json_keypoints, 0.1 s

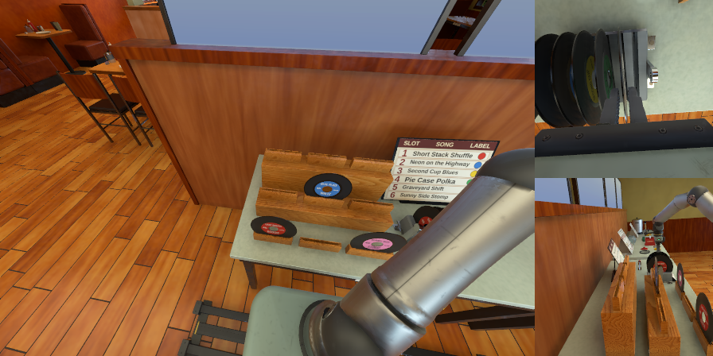R 405 -498 177, 0 0 -100, -1 -100 0, 12. Base. Camera 11 161 728, 66 10 -74, 15 -99 0
{"arm": {"points": [404.8, -498.1, 296.9, 404.7, -482.0, 176.9, 404.4, -514.3, 176.9]}, "base": [0.0, 0.0, 0.000]}

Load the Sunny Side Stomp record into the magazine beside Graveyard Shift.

{"arm": {"points": [404.8, -497.1, 326.9, 404.6, -481.0, 206.9, 404.2, -513.3, 206.9]}}
